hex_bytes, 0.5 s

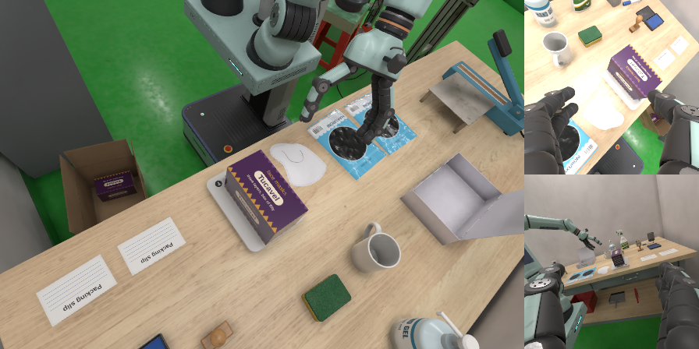R -355 389 764, 69 7 -72, -68 40 -61, 152, tips 0 -92 177, 15 90 178, -15 90 178. L 239 430 364, -21 86 -47, -98 -21 4, 122, tips 0 73 177, 15 -72 178, -15 -71 178. Camera 1576, 16 87 46, 98 -18 0

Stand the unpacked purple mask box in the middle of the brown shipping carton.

8008008008008008000008008008008008008008008008008BC9F69CCB2A62252A330800800800800800800800800800
